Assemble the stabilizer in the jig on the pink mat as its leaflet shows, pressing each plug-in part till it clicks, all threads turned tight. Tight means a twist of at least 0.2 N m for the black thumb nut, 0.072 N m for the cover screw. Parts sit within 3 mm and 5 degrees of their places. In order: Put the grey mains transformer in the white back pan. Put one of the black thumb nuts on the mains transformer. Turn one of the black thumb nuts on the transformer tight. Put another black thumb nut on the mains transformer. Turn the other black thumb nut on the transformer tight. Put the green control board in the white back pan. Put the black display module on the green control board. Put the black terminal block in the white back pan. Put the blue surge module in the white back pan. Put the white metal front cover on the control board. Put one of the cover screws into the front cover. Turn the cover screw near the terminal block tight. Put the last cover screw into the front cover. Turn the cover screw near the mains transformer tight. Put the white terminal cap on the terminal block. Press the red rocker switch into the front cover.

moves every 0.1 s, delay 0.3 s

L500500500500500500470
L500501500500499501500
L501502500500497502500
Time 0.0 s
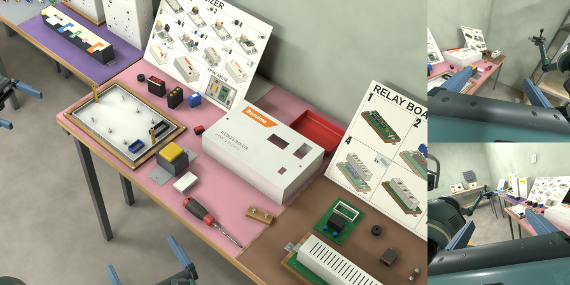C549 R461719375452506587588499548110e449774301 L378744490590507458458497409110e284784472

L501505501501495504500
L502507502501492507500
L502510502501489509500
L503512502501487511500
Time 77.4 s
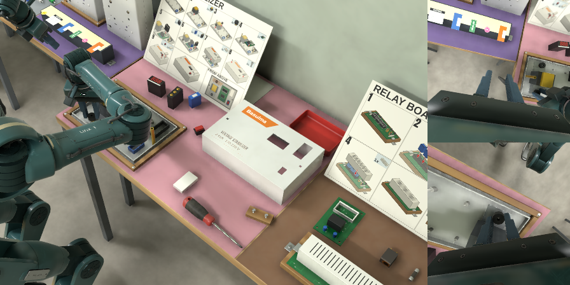C549 R403796537501600500401501517025e446739475 L374762578529590531573500432030e290739580

R497501501501553501500
R497501501501553501500
R497501501501553501500
R497501502501553501500
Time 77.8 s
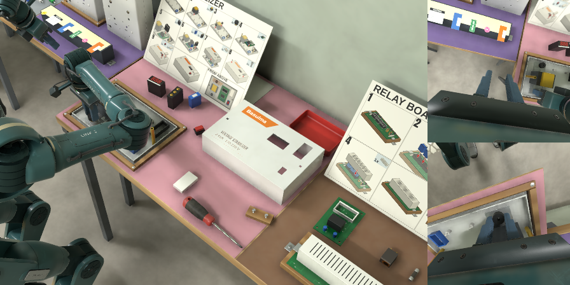C549 R404796537500600500442501581025e445744474 L374762578529591531573500432030e290739580

R497501502501553501500e494514498
R497501503502553500500
R497501503502553500500
R497501503502553500500
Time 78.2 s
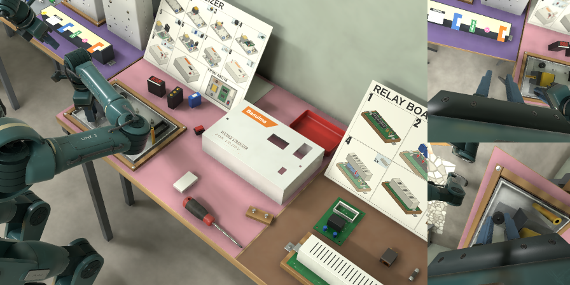C549 R404796536500600499516501599025e444747474 L374761578529590531573500432030e290739580

R497501504502554500500
R497501504502553500500e498504500
R498501504502553500500e498504500
R498501504502554500500e501500499
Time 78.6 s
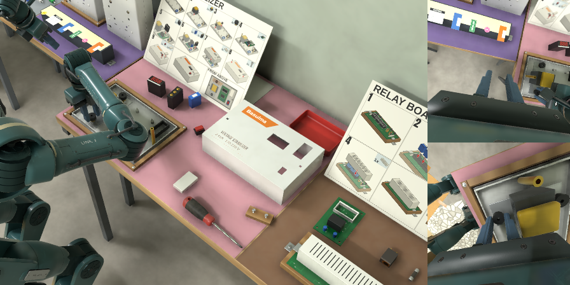C549 R403796536501600499580500560025e442752473 L374761578529590531573500432030e290739580

R498501504502553500500e500501499
R499501504502553500500e500500500
R499501503502553500500e500500500
R499501503502553500500
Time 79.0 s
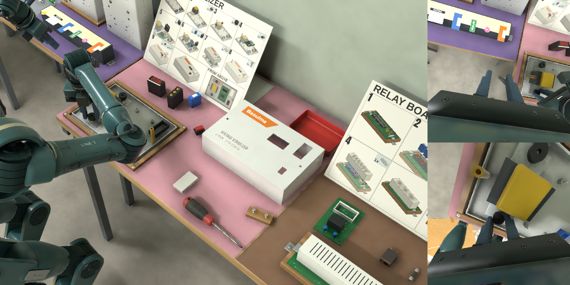C549 R403796536500600498599500486025e441754473 L373761578529590531573500432030e290739580

R500501503502554500500e500500500
R500501503501553500500
R500501503501550500500e502497500
R500501502501532500500
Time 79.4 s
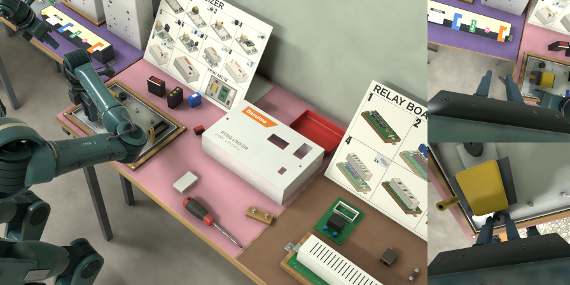C549 R403796536500600499568499427025e441755473 L373761578529590531573500432030e290739580

R500501502501513500500
hold
hold
hold
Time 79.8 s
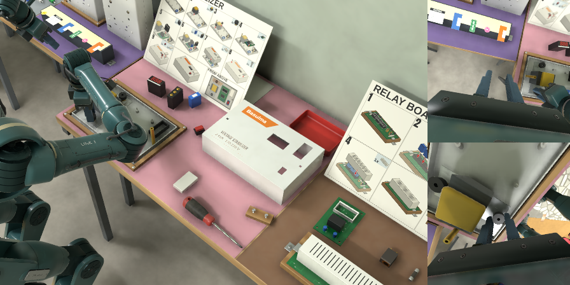C549 R403797536500600499500499400025e441753473 L373762578529590531573500432030e290739580

R500501502501500500510
R500501502501500500507
hold
hold
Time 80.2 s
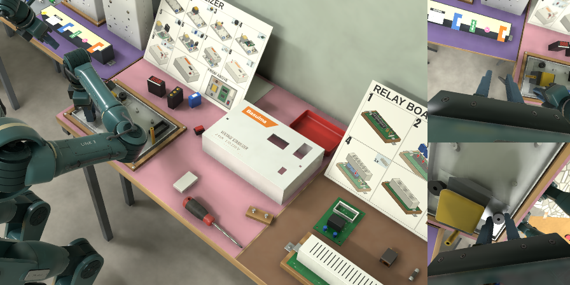C549 R403797536500600499498499400025e441754473 L373761578529590531573500432030e290739580

R500500500500496500500
R500500500500478500500
R500500500500459500500
R501500500500450500500
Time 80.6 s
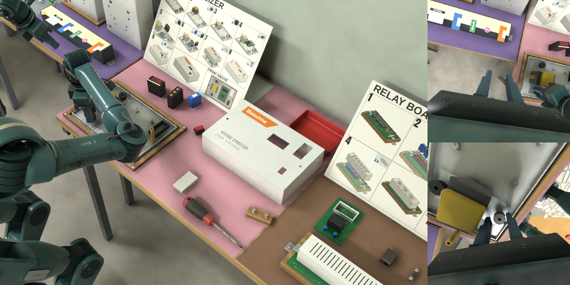C549 R403797537500600500498500400032e441754473 L374762578529590531573500432030e290739580

R501500500500448500500
R500500500500447500500
R499500499500447500500
R500500500500448500500
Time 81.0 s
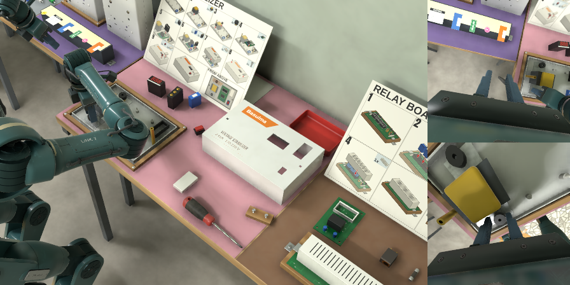C549 R403797537500600500546500411032e443750474 L374762578529590531573500432030e290739580

R500500500500447500500
R500500500500448500500
R500500500500448500500
R501500500500448500500
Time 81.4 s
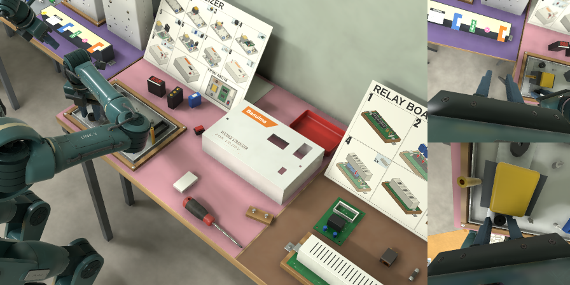C549 R403797537500600500598500479032e445746474 L374762578529590531573500432030e290739580

R501500500500448500500
R500500500500448500500
R500500499499447500500
R500500500500447499500
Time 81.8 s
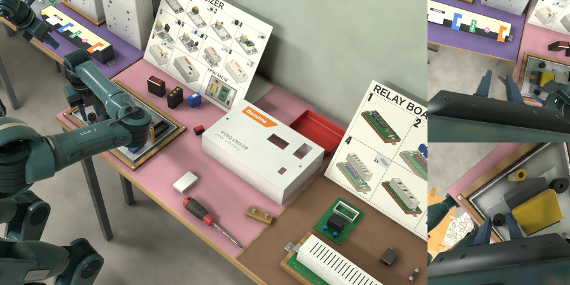C549 R403797537500600500584500554032e446741475 L374762578529591531573500432030e290739580

R500500500500448500500
R500500500499448500500
R500500500500447500500
R499500500500447500500
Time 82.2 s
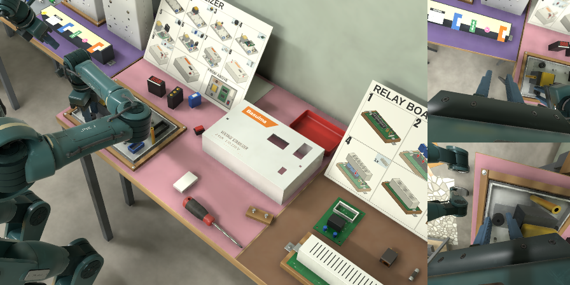C549 R403797537500600500532500595032e447738476 L374762578529591531573500432030e290739580

R500500500500448500500
R501500500499448500500
R500500500499448500500
R500500500500448500500
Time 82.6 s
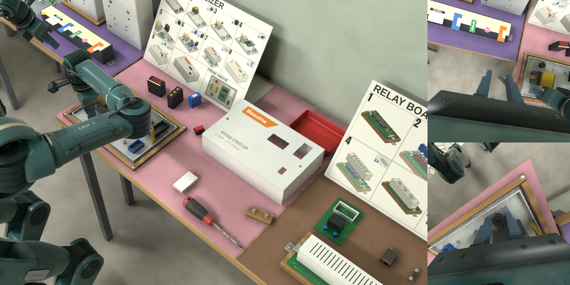C549 R403797537500600500447500585032e447735476 L374762578529590531573500432030e290739580

R500500500500447500500
R500500500500447500500
R500500500500451500500
R500500500500469500500
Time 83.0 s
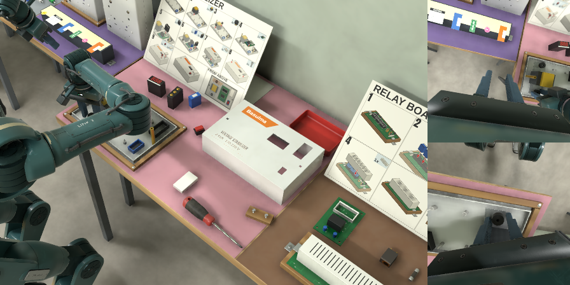C549 R403797537500600500403500524032e447732477 L373762578529590531573500432030e290739580

R500500500500488500468
hold
hold
hold
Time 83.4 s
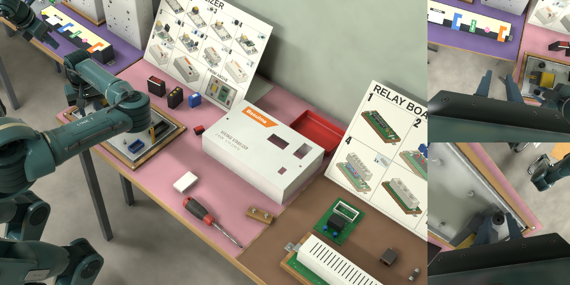C549 R403797537500600500405500468030e447730477 L374762578529590531573500432030e290739580

R500500500500504500500
R500500500500522500500
R500500500500541500500
R500500500500551500500
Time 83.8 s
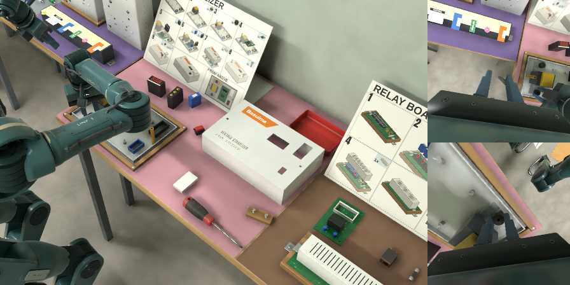C549 R403797537500600500405500468023e447730477 L374762578529591531573500432030e290739580

R499500500500553500500
R499500500500553500500
R499500500500552500500
R499500500500552500500
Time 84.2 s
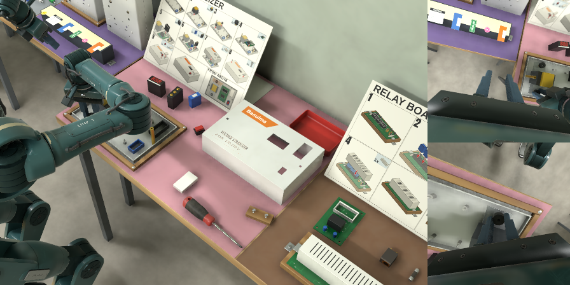C549 R403797537500600500404500527023e447732477 L374762578529591531573500432030e290739580

R499500500500552500500
R498500500501552500500
R498499501501552500500
R498499501501552500500
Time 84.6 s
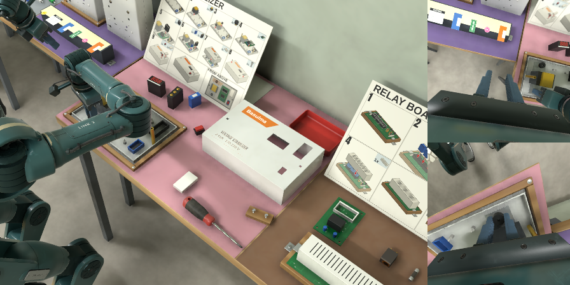C549 R403797537500600500451500587023e447734476 L374762578529591531573500432030e290739580

R498499501501552500500e498511498
R498499501501553500500
R498499502501553500500
R498499502501552500500
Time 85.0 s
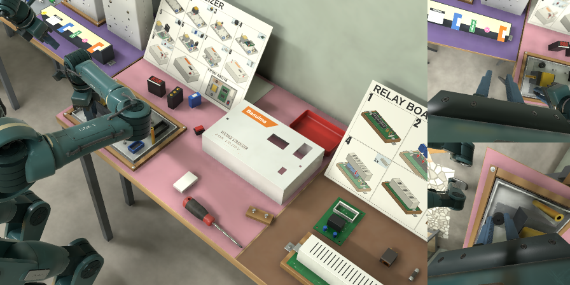C549 R403797536500600499525500597023e447736476 L374762578529591531573500432030e290739580

R498499502502552500500
R498499502502552500500
R498499502501553500500
R499499503501552500500
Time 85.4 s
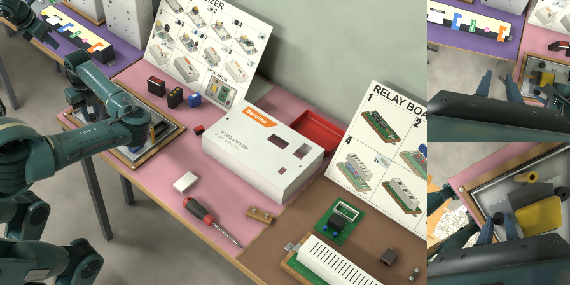C549 R403797536500600499581501558023e446741475 L374762578529591531573500432030e290739580

R499499503501552500500
R499499503501552499500
R499499503501552499500
R499499503501553499500
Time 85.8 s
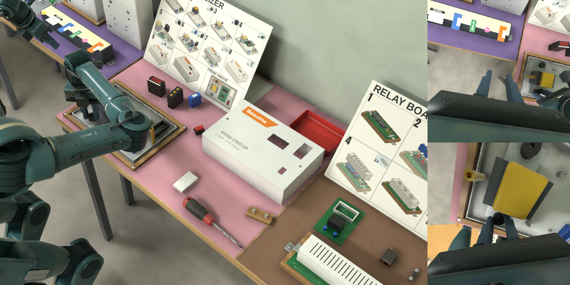C549 R403797536500600499599500485023e445744474 L374762578529591531573500432030e290739580

R499499502501553500500
R500499502501552500500
R500499502501549500500
R500498502501531499500
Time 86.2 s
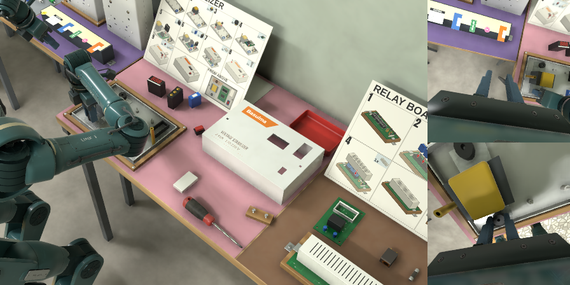C549 R403797536500600499552499414023e444749474 L374762578529590531573500432030e290739580

hold
hold
R500498502501500500500
hold
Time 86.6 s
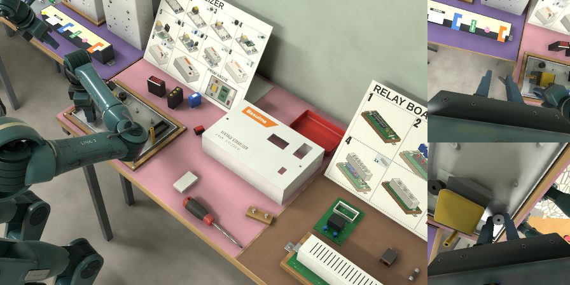C549 R403797536500600499498499400023e442752473 L374762578529591531573500432030e290739580

hold
R500498502501499500510
R500498502501499500509
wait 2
R500501500500497500500
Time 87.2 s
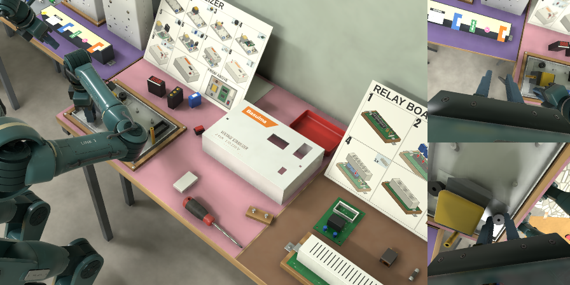C549 R403797537500600500498500400028e442752473 L374762578529590531573500432030e290739580

R500501500500479500500
R500500499500459500500
R500500499500449500500
R500500500500448500500
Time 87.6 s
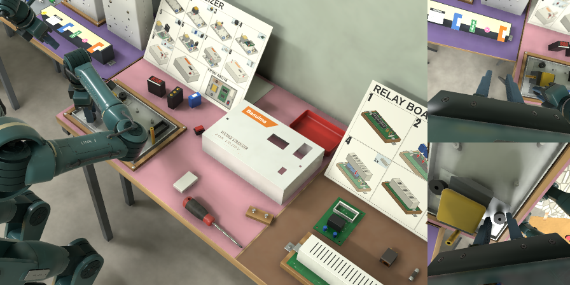C549 R403797537500600500500500400032e442752473 L374762578529590531573500432030e290739580

R500500500500448500500
R500500500500448500500
R500500500500448500500
R501500500500447500500
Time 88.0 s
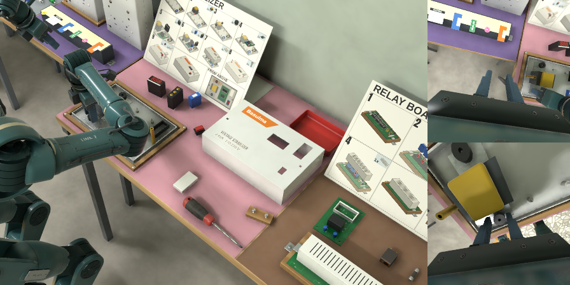C549 R403797537500600500563500422032e444748474 L374762578529591531573500432030e290739580

R500500500500447500500
R500500500500448499500
R500500500500448500500
R500500500499448500500
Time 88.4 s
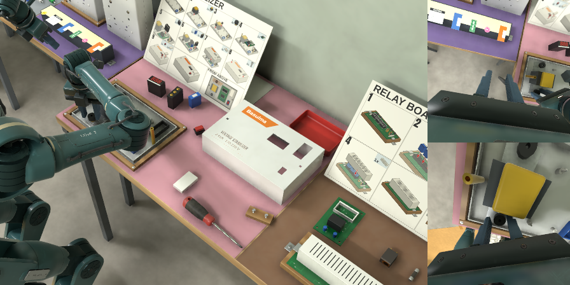C549 R403797537500600500599500489032e445743474 L373762578529591531573500432030e290739580

R500500499499447500500
R500500500500447500500
R501500500500447500500
R500500500500447500500
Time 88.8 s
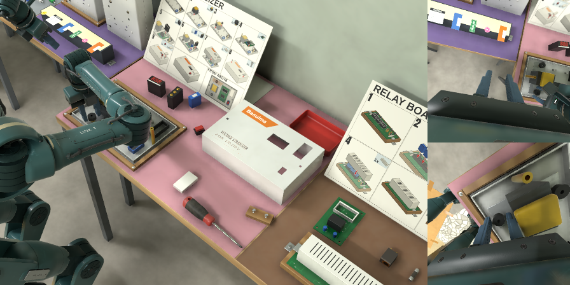C549 R403797537500600500579500561032e446739475 L374762578529590531573500432030e290739580

R500499500500448500500
R500500500499448500500
R500500500499448500500
R500500500500447500500
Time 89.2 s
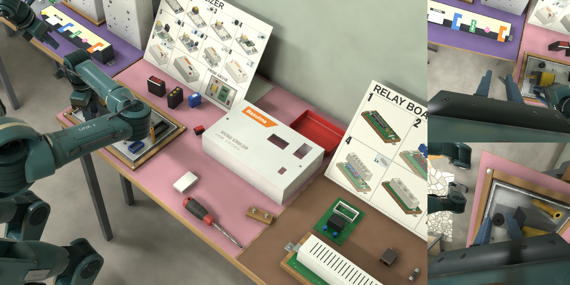C549 R403797537500600500513500599032e447736476 L374762578529591531573500432030e290739580

R500500500500447500500
R500500500500448500500e500498501
R500500500500448500500
R500500500500448500500
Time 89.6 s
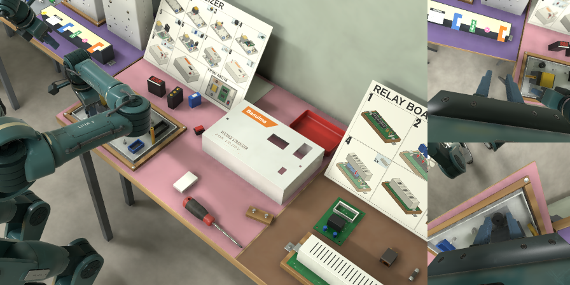C549 R403797537500600500448500585032e447733476 L374762578529591531573500432030e290739580

R501500500499448500500
R500500500499451500500
R500500500500469500500
R500500500500489500468
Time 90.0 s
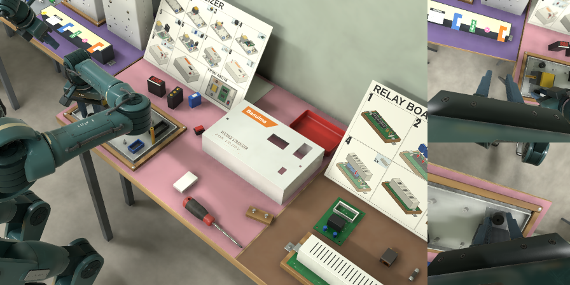C549 R403797537500600501401500515032e447732477 L374762578529590531573500432030e290739580

hold
hold
hold
R500500500500504500500
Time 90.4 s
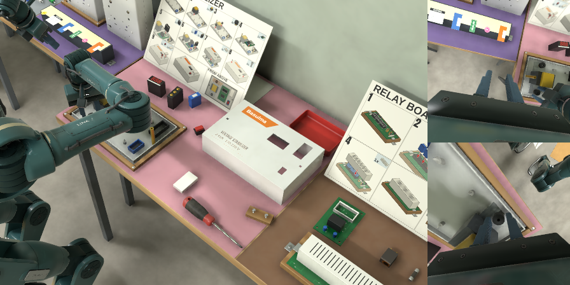C549 R403797537500600500405500468031e447731477 L374762578529590531573500432030e290739580

R500500500500522500500
R500500500501541500500
R500500500501550500500
R499500500500551500500
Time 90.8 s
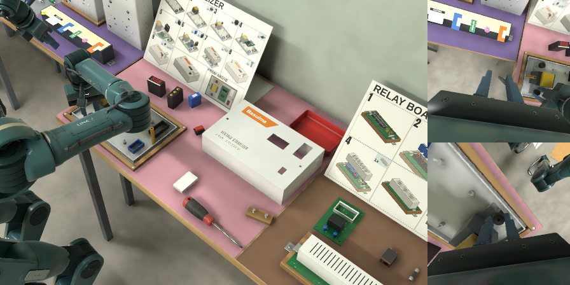C549 R403797537500600500405500470025e447731477 L374762578529591531573500432030e290739580

R499499500500552500500
R499499500500553500500
R499499500500552500500
R499499500500553500500
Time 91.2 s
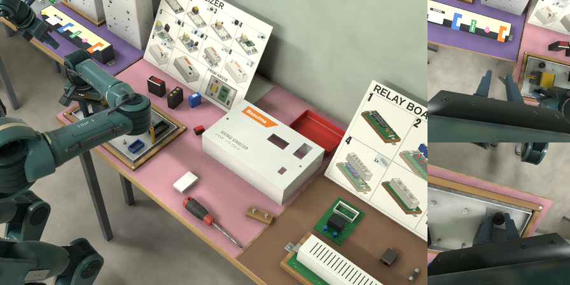C549 R403797537500600500407500536025e447732476 L374762578529591531573500432030e290739580

R499499500500553500500
R498499501500553500500
R498499501500552500500
R498499501501552500500
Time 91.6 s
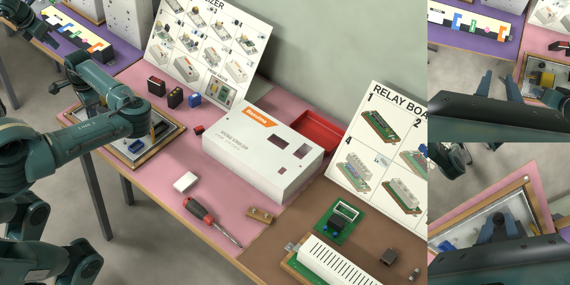C549 R403797537500600500459500591025e447735476 L374762578529591531573500432030e290739580

R498499501501552500500
R498499501501552500500
R498499502501552500500
R498499502501553500500
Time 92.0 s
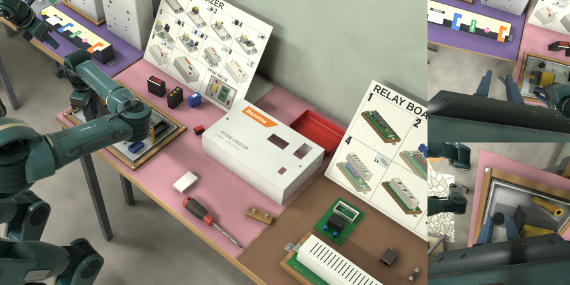C549 R403797536500600500535500594025e447737476 L374762578529591531573500432030e290739580

R498499502501553500500
R499499502502552500500
R499499502502552500500
R499499502501552500500e496512498
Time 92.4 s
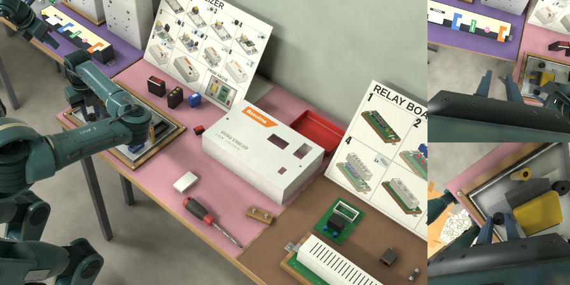C549 R403797536500600499591500542025e446740475 L374762578529591531573500432030e290739580

R499499502501552500500
R499499502501553499500
R499498502501552500500
R499498502501552500500
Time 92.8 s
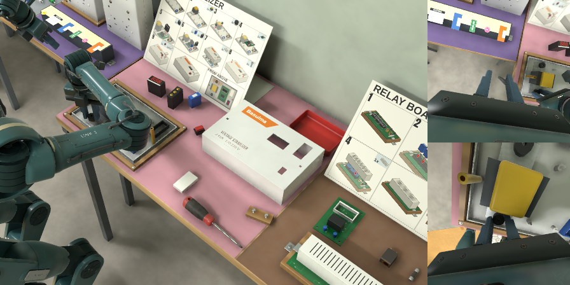C549 R403797536500600500597500476025e445745474 L374762578529590531573500432030e290739580

R499498502501553500500
R499498502501549500500
R499498502501530500500
R499498502501511500500
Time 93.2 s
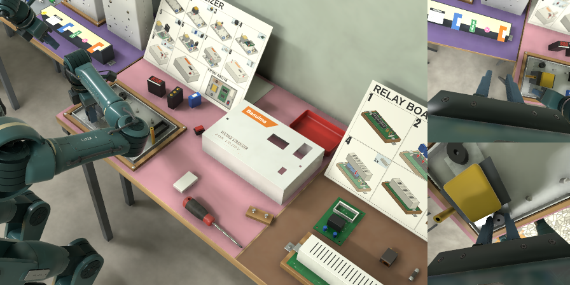C549 R403797536500600500543500410025e443749473 L374762578529591531573500432030e290739580

hold
hold
hold
R500498502501499500510
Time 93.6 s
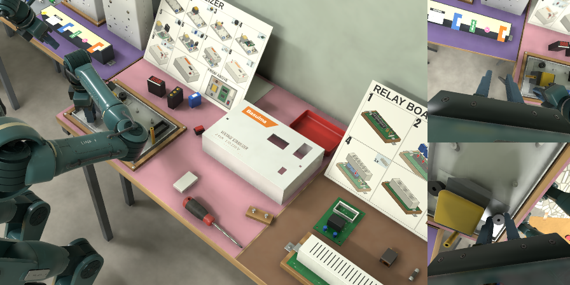C549 R403797536500600499497499400025e442752473 L374762578529591531573500432030e290739580

R500498502501499500507
hold
hold
R500500500500496500500
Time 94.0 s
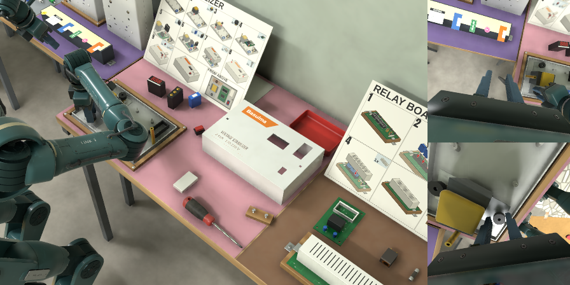C549 R403797537500600500498500400034e442752473 L373762578529590531573500432030e290739580

R500500499500478500500
R500500499500459500500
R500500500500450500500
R500500500500448500500
